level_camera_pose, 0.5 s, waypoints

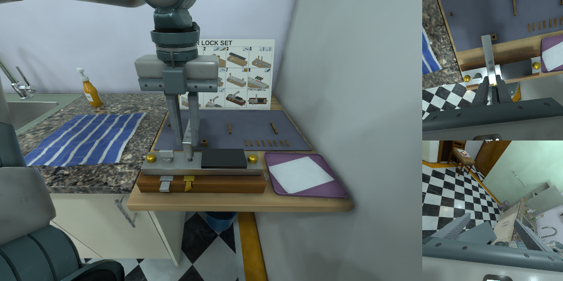R -73 -93 -269, -86 51 -4, -34 -52 78, 128. L -53 222 281, 0 100 0, 100 0 -5, 22. Base. Head 22 39. Camera 350, 0 63 78, 100 0 0
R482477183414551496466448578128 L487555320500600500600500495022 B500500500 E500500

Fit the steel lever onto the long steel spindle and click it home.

R482477183414550496466448578128 L487559320500600500600500495010
